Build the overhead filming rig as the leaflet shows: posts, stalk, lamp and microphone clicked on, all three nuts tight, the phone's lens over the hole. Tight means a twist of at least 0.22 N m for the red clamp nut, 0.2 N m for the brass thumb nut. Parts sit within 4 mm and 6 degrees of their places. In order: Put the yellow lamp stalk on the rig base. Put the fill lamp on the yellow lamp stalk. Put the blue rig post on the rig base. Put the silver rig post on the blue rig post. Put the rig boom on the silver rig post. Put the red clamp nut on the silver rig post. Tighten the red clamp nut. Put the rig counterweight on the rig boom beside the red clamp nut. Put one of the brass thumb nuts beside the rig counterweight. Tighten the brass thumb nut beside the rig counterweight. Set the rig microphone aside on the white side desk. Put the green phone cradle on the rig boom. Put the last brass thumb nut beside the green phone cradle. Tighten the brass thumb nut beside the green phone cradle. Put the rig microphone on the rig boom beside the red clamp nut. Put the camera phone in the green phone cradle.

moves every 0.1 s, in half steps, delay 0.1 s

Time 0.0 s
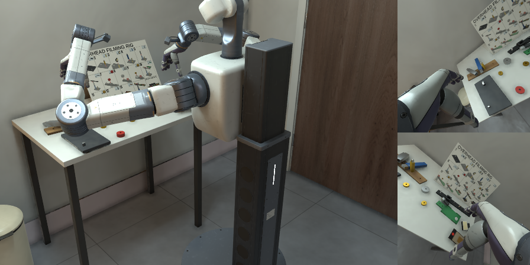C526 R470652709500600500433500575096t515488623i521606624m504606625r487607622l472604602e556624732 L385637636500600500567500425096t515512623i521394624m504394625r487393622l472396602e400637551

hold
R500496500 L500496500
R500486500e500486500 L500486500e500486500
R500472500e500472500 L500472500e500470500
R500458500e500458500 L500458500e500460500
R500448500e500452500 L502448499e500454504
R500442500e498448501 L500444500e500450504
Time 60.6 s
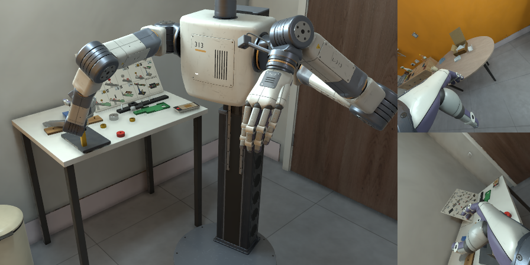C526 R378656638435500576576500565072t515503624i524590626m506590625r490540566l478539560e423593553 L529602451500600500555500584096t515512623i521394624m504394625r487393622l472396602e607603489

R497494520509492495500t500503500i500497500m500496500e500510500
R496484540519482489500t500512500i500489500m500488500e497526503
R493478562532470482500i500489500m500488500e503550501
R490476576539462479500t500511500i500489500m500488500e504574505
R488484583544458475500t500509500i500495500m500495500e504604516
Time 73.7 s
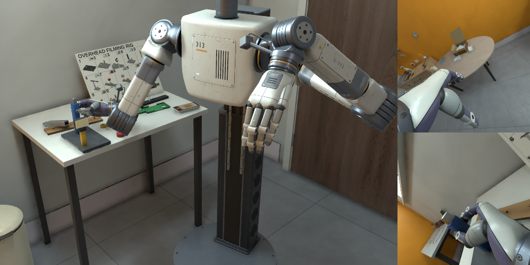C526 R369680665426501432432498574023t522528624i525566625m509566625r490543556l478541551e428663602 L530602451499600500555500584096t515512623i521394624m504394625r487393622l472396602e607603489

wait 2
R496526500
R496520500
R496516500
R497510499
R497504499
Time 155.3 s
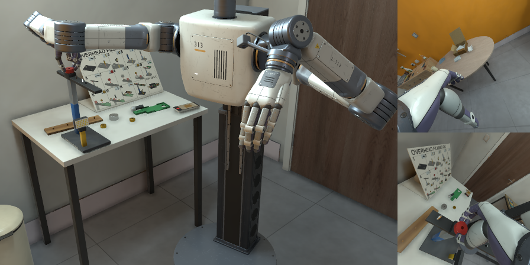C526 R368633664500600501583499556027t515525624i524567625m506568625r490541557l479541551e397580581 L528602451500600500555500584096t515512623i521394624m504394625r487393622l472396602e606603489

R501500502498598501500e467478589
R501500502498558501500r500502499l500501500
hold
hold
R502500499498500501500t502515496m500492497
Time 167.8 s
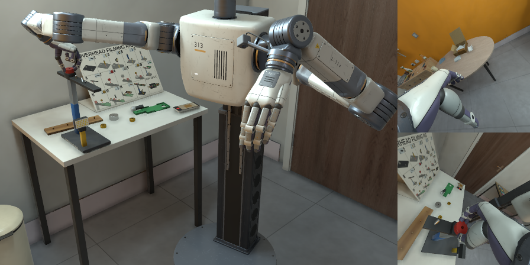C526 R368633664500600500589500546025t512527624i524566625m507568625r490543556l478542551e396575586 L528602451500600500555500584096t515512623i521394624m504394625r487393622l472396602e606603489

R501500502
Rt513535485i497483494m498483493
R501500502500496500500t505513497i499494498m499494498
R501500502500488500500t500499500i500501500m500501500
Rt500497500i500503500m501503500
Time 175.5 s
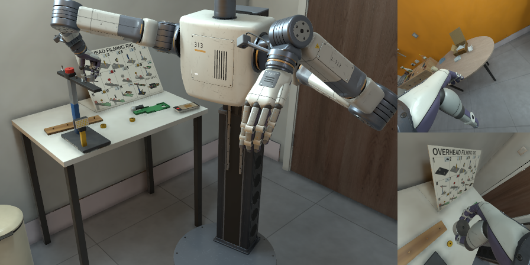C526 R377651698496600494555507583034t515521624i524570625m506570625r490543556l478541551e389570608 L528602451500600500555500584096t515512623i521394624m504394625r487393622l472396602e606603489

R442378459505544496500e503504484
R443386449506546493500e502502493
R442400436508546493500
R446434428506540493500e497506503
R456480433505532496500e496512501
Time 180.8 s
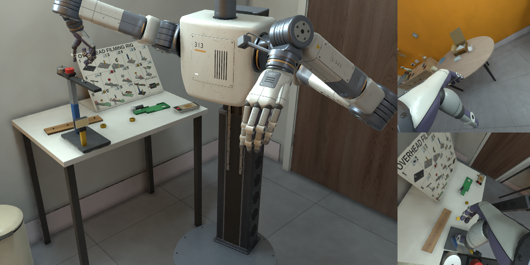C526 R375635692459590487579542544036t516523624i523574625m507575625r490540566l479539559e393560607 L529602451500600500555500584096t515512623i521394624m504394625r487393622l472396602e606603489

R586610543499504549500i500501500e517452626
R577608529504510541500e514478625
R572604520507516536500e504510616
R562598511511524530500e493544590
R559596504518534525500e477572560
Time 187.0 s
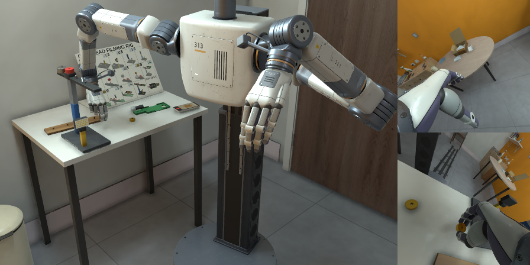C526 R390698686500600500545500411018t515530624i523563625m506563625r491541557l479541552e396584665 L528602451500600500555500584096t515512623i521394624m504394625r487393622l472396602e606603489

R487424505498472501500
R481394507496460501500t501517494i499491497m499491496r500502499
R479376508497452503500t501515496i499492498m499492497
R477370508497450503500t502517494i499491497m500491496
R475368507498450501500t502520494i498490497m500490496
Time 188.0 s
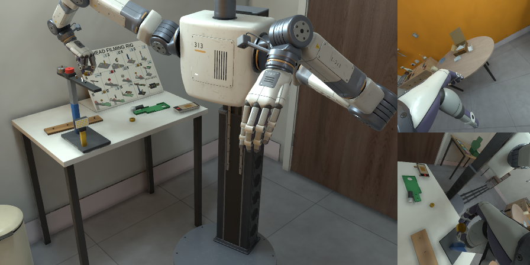C526 R378642688499600497594500466018t516529624i523562625m506563625r490543556l478541551e397554643 L528602451500600500555500584096t515512623i521394624m504394625r487393622l472396602e606603489

R428400467501440497500e509470454
R418424456502440499500
R420458451502446499500
R438500459502460499500
R462524473500476500500
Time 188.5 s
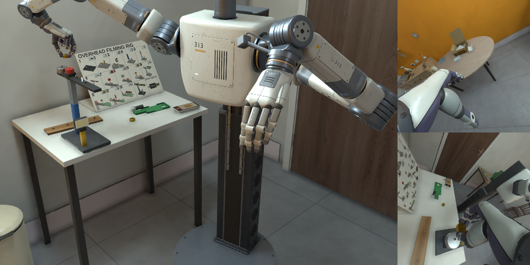C526 R360623678501600499599499515018t516529624i523562625m506563625r490543556l478541551e398547631 L528602451500600500555500584096t515512623i521394624m504394625r487393622l472396602e606603489

R483526489
R496516500t501514496i499493498m500493497
R500510500500500500500
hold
R500504500
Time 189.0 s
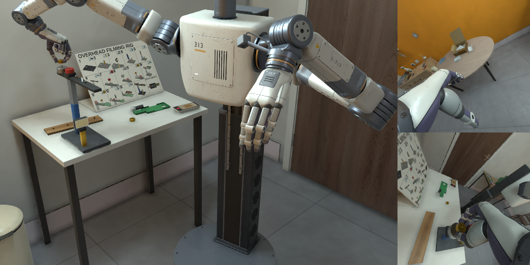C526 R357627676502600499598499522018t515529624i523563625m506563625r490543556l478541551e396551629 L528602451500600500555500584096t515512623i521394624m504394625r487393622l472396602e606603489

R500504500
hold
hold
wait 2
R502504499
R502508499503500501500
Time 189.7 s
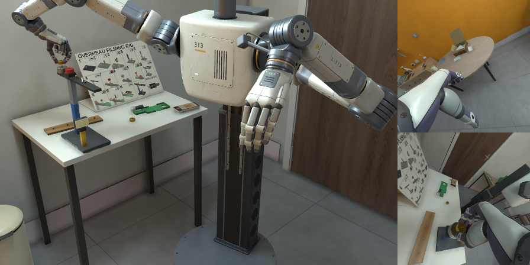C526 R357628676502600499598499522019t515529624i523563625m507563625r490543556l478541551e396551629 L528602451500600500555500584096t515512623i521394624m504394625r487393622l472396602e606603489

R502512499504500500500
R501510497
R501510497
R499508498
R500506500
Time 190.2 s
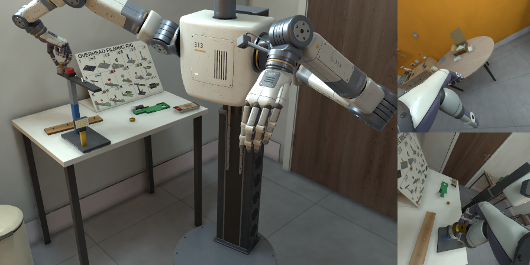C526 R357630676501600501598498522019t515529624i523563625m507563625r490543556l478541551e395552628 L528602451500600500555500584096t515512623i521394624m504394625r487393622l472396602e606603489

hold
hold
R501500502499508503500
R501500502497522503500t501513497i499494498
R501500502499554503500t501512497m499494498e494516543
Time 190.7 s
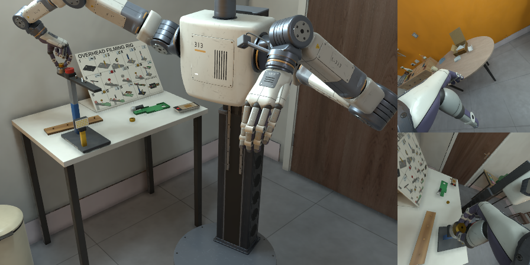C526 R357631676500600500598500518019t515529624i523563625m507563625r490543556l478541551e395552628 L528602451500600500555500584096t515512623i521394624m504394625r487393622l472396602e606603489

R501500502498586501500
R500500500500604500500t501512497
R500500500500610500500
R499500498500610500500t502514496m500493497
R500500500498610501500t503515496i499493498m500492497e515490541
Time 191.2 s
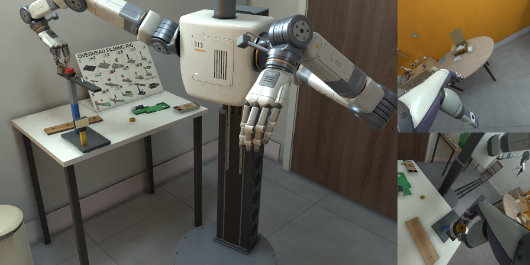C526 R357631676500600500583500444019t514529624i523562625m506563625r490543556l478541551e394557640 L528602451500600500555500584096t515512623i521394624m504394625r487393622l472396602e606603489

R500500500498610501500t502513496i499494498m500493497
R500500500498608501500t502511497i499495499m500494498
R499500498500608500500
R499500498500610500500t502513496i499494498m500493497
R499500498500610500500t502515496i499493498m500492497e509466456
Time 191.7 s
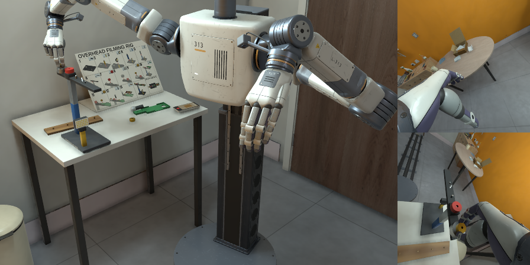C526 R357631676500600500502500400019t515529624i523563625m506563625r490543556l478541551e398552645 L528602451500600500555500584096t515512623i521394624m504394625r487393622l472396602e606603489

R499500498500608500500t502516496
R498500501500608500500t502516495i499493498
R498500501500608500500
R498500501500608500500
R497500499500610500500
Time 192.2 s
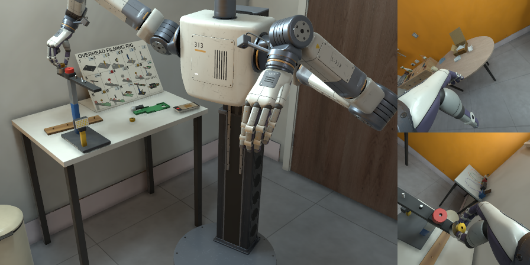C526 R357631676500600499420499440018t515529624i524562625m507563625r490543556l478541551e401543633 L528602451500600500555500584096t515512623i521394624m504394625r487393622l472396602e606603489

R497500499500610500500
R499500498502602499500t502512497i499495498m499494498
R500500500502570499500t501504499i500498499m500498499
R498500501502534499500t500499500i500501500m500501500
R498500501500512500500t500497500i500503500m500503500
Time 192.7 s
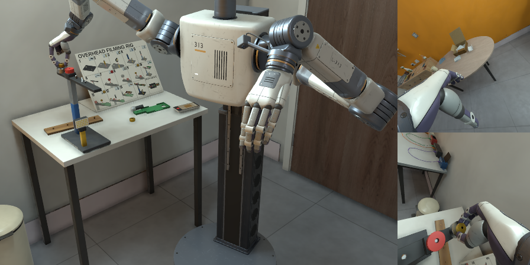C526 R357631676500600500401500515020t515528624i524563625m506563625r490543556l478541551e404540612 L528602451500600500555500584096t515512623i521394624m504394625r487393622l472396602e606603489

R498500501500498500500t500496500i500505500m500504500
R498500501500456500500i500504500
R498500501500412500500i500503500m500503500
R501502502500386500500t501500500i500502500r500499502l501498502
R501502502500378500500t500501500l501498503e488516600
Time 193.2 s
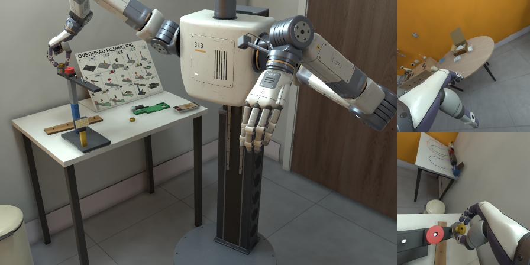C526 R356631676500600500402500480029t515524624i524568625m506568625r490543556l478541551e403540617 L528602451500600500555500584096t515512623i521394624m504394625r487393622l472396602e606603489

R502502499500380500500r500498506l500499505
R501500497500380500500r500499504l500499504
R502500499500380500500
R502500499499380498500r500500502l500500502
R501500502499382498500r500500502l500500502
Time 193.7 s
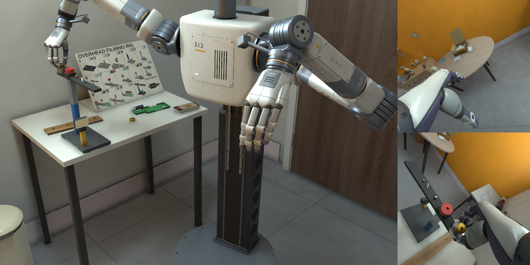C526 R357631676499600501469500405029t515525624i524569625m506569625r490541561l479539557e399547638 L528602451500600500555500584096t515512623i521394624m504394625r487393622l472396602e606603489

R500500500500380500500
R500500500500382500500r500500502l501500502
R502500499500382500500r500500502
R500500500500382500500e487520481
R500500500500380500500r500499501
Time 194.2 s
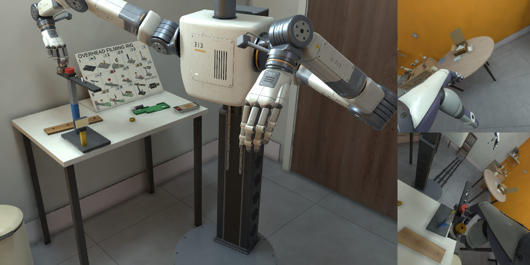C526 R357631676499600500567501426029t515525624i524569625m506569625r490541565l479539559e395558642 L528602451500600500555500584096t515512623i521394624m504394625r487393622l472396602e606603489

R500500500500382500500r500499501
R500498500502382499500t500504500i500496500m500495500
R500498500502382499500e511460426
R500498500502386499500t500504500i500496500m500495500
R502500499499428498500t500499500i500496500m500495500
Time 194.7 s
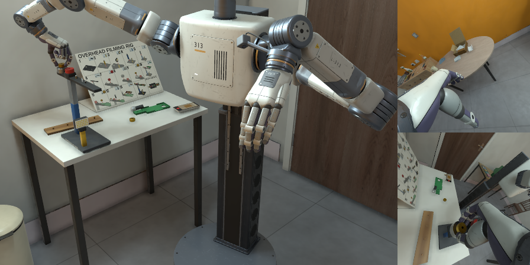C526 R357631676499600500598501518022t515527624i524565625m506565625r490540566l479539559e394555628 L528602451500600500555500584096t515512623i521394624m504394625r487393622l472396602e606603489

R503500501t500499500i499500500m500499500
Rt500506499i499498500m500498499r500500499
Rt501513497i499496499m500497498r500500497l500500497
Rt501513497
Rt502513497i499494498m500495498r500500497l501500497
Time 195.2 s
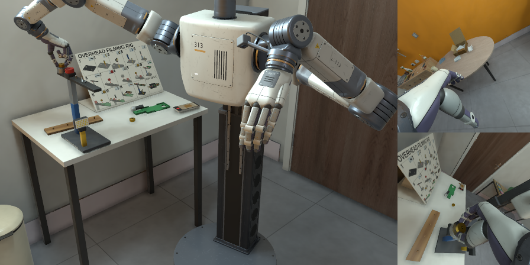C526 R357631676500600499592500539019t515529624i523564625m506563625r490540564l479539558e396550623 L528602451500600500555500584096t515512623i521394624m504394625r487393622l472396602e606603489

Rt501510497i499495498r500500497l501501497
hold
Rr500500497l500500498
Rm500496498r500500497l500500498
R501498502l500500498
Rr499501498l500501498
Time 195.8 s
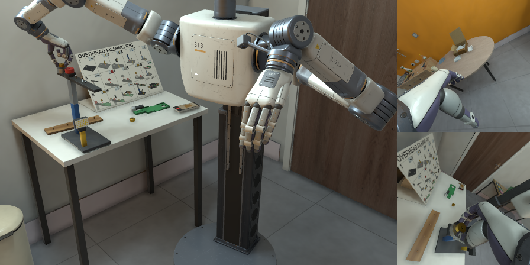C526 R357631676500600500592500539019t515529624i523564625m506563625r491540559l479540553e396551623 L528602451500600500555500584096t515512623i521394624m504394625r487393622l472396602e606603489

hold
Rt502512497m500495498r500501499l500501499
Rt502514496i499494498m500494498r500501499l500501499
R501498502501524502500t502516495i499493498
R501498502501568502500m500493497r500501499
R501498502500604500500r500501499
R501498502499618498500e487540581
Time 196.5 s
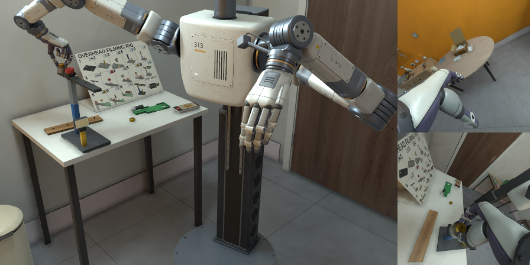C526 R357631676499600500598501521019t514529624i523564625m506563625r490542557l478541551e395553626 L528602451500600500555500584096t515512623i521394624m504394625r487393622l472396602e606603489

R500498500497620499500
R502498499498618501500
R502498499500620500500
R499498498500620500500
R499498498498618501500t504515496i499492498m499492497r499501500e521468516
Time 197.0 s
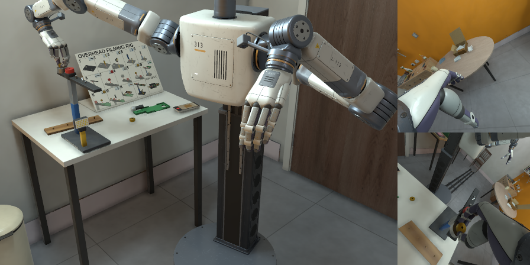C526 R357631676500600500569500428018t514530623i523564625m506563625r490542556l478541551e394559642 L528602451500600500555500584096t515512623i521394624m504394625r487393622l472396602e606603489

R500498500498618501500
R500498500500618500500
R500498500500618500500
R499498498501618502500
R499498498500616500500
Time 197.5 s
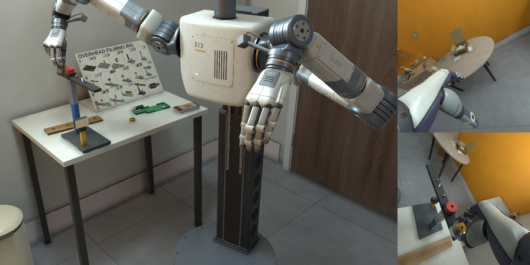C526 R357631676500600500473500404018t515530624i524564625m506562625r490543556l478541551e398550640 L528602451500600500555500584096t515512623i521394624m504394625r487393622l472396602e606603489

R500498500500616500500
R498498501500618500500e518462423
R497498499500616500500
R500498500502618499500
R500498500502594499500t501508498i499496499m500497499
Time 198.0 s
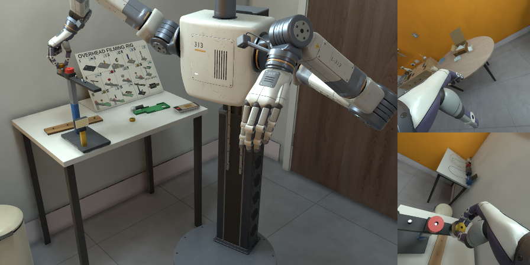C526 R357631676500600499404500472018t515529624i524564625m506561625r490543556l478541551e403540623 L528602451500600500555500584096t515512623i521394624m504394625r487393622l472396602e606603489

R499498498502554499500t500501500i500501500m500501500
R498498501500520500500t500498500i500502500m500502500
R499498503500508500500t501496500i500504500m500504500
R498500501500480500500
R499500498500434500500
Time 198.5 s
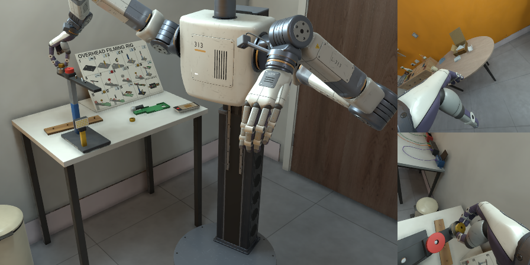C526 R357631676500600500402500518023t515527624i524566625m506564625r490543556l478541551e404540611 L528602451500600500555500584096t515512623i521394624m504394625r487393622l472396602e606603489

R499502498500396500500m500503500r500499502l500499502
R501502502500380500500r500500504l500498505
R501502502500378500500r500499504l500499504
R500500500498378501500t499500500l500500503
R502500499498380501500i500501500m501501500r500500502l500500502
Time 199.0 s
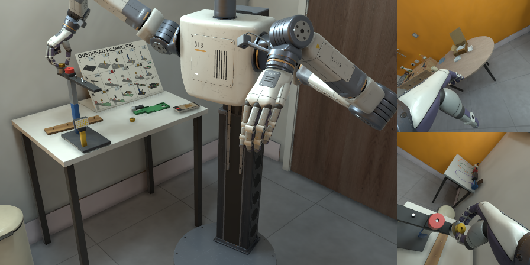C526 R357631676500600500419500441028t516525624i524568625m506568625r490542560l478540555e401543629 L528602451500600500555500584096t515512623i521394624m504394625r487393622l472396602e606603489

R502500499500380500500r500500502l501500502e487540562
R502502499500382500500
R501500502500380500500r500500502l501500502
R501500502500380500500r500500502
R500500500500380500500
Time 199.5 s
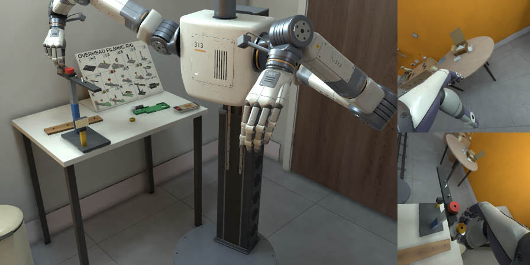C526 R357631676500600500510500400029t515525624i524569625m507569625r490542563l478540558e397553643 L528602451500600500555500584096t515512623i521394624m504394625r487393622l472396602e606603489

R502500499500382500500l500499501
R502500499500380500500r500499501
R500500500500380500500e491498452
R500500500502380499500r500499501
R500498500502380499500t500504500i500495500m500496500r500499501
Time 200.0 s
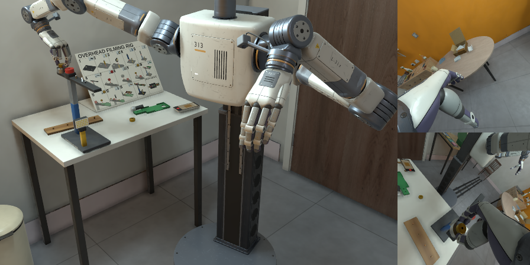C526 R357631676499600500591501459029t515525624i524569625m507569625r490541565l478539559e393559637 L528602451500600500555500584096t515512623i521394624m504394625r487393622l472396602e606603489

R500498500502380499500e518454421
R502498499500408500500t500504500i500495500m500496500
R502500499500454500500t500499500i500495500m500496500
R503500501500492500500i500495500m500496500
R499502503500506500500i500499500m500496500
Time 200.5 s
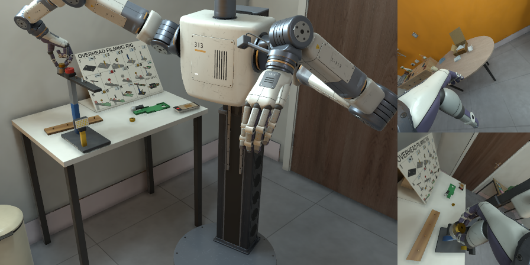C526 R357631676500600499592501539022t515527624i524564626m507564625r490540566l478539559e396550623 L528602451500600500555500584096t515512623i521394624m504394625r487393622l472396602e606603489

R498502501500530500500m500496500
R500500500500568500500t500503500i500497500m500499500
R500502500500600500500t501510498i499493498m499496498r500500499l501500499
R498502501500614500500t502516496i499491497m499493496r500500497l501501497e490538576
R498502501500616500500t502517495i498491497m499491496
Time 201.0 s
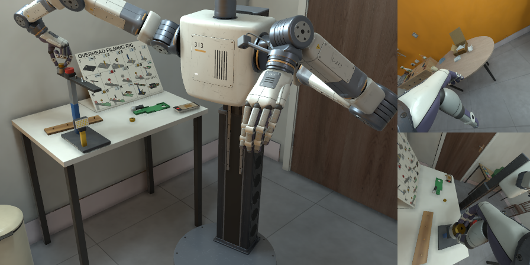C526 R357631676499600500600501500020t514526624i524561626m507563626r490540566l478539559e393556629 L528602451500600500555500584096t515512623i521394624m504394625r487393622l472396602e606603489

R500500500498616501500m500490496r500500497
R499500498498618501500r500500497l501501498
R497500499498620501500l501501498
R498500501500618500500t503516496r500500497l500500498e519468516
R498500501500618500500i499491497r500501497l500500498
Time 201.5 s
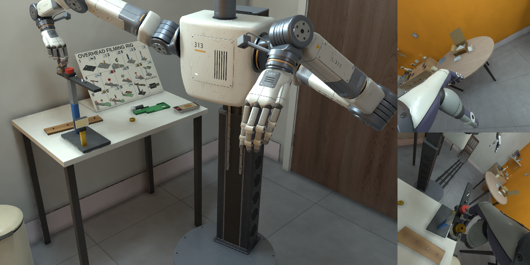C526 R357631676500600500553500415018t515528624i524560625m507562625r490540561l479540555e395558643 L528602451500600500555500584096t515512623i521394624m504394625r487393622l472396602e606603489

R498500501500618500500
R498500501500618500500r500501497l500501498
R498500501500618500500
R498500501500618500500
R499500503500618500500r500501499l500501499
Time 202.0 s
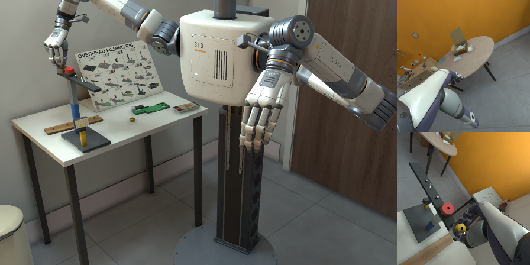C526 R357631676500600499455500411018t515528624i525560625m507562625r490541557l478541552e399547638 L528602451500600500555500584096t515512623i521394624m504394625r487393622l472396602e606603489

R499500503502618499500
R500500500502616499500e517472413
R500500500502616499500
R501500502500592500500
R501502502500548500500
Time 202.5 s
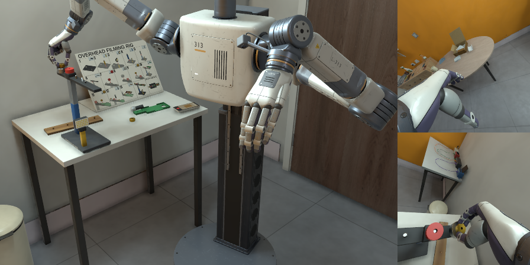C526 R357631676500600499400500493018t515528624i525560625m507562625r490542556l478542551e403540617 L528602451500600500555500584096t515512623i521394624m504394625r487393622l472396602e606603489

Rt501513497i498492498m499491497r500501499
Rt501511497i498494498m499493497
hold
Rt501509498i499495499m500494498
R500500500502502499500t500503499i500498499m500498499
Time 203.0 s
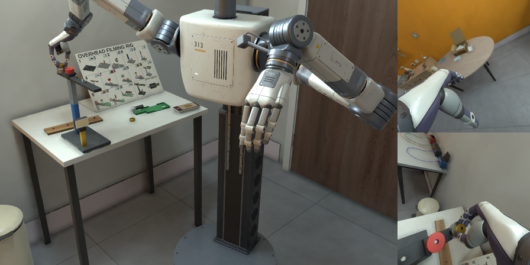C526 R357631676500600499401500514018t515528624i524560626m506562625r490543556l478542551e404540612 L528602451500600500555500584096t515512623i521394624m504394625r487393622l472396602e606603489

R500500500500506500500t500499500i500501500m500501500
R500502500500508500500t500497500i500503500m500503500
R500500500500500500500t500495500i500505500m500505500
R500500500500458500500t500495500i500509500m500506500r500500503l501498503
R500500500500412500500t500499500i499507500r500499504l500499503
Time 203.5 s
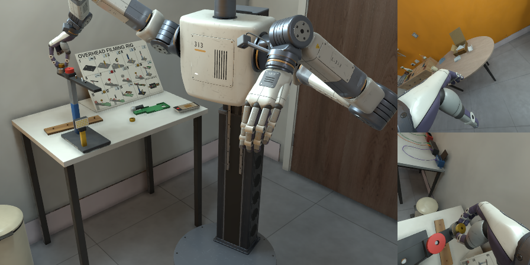C526 R357631676500600500401500517025t515525624i524563626m506565625r490543556l478542551e404540611 L528602451500600500555500584096t515512623i521394624m504394625r487393622l472396602e606603489

R501502502500386500500t500502500i499503500m500502500r500498507l500499504
R499502503500378500500r500499503l500499502
R500500500498378501500r500500502l501498504
R501500497498380501500r500500502l501499504
R502500499498380501500
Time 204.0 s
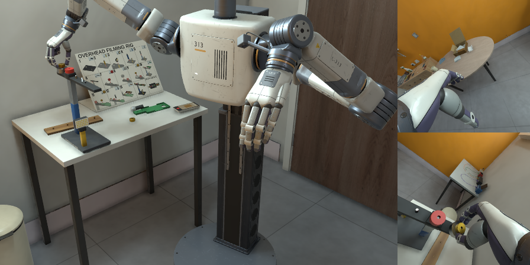C526 R357631676500600500426500433030t515524624i524569626m506569625r490541562l478540556e400544631 L528602451500600500555500584096t515512623i521394624m504394625r487393622l472396602e606603489

R502500499500380500500
R501500502500382500500r500500502l500500501
R500500500500380500500
R500500500500382500500e486538514
R500500500500380500500r500499501
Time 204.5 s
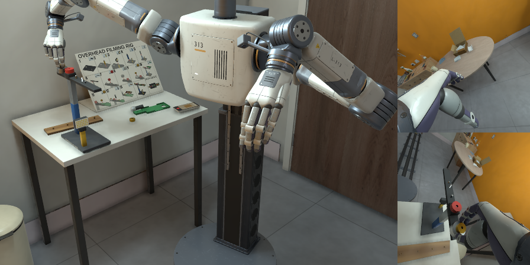C526 R357631676500600500520500402030t515524624i524569626m506569625r490541565l479539559e396555643 L528602451500600500555500584096t515512623i521394624m504394625r487393622l472396602e606603489

R500500500500380500500
R503500501500382500500
R500500500500380500500e496488442
R500498500500378500500t500504500i500494500m500495500
R500498500502380499500
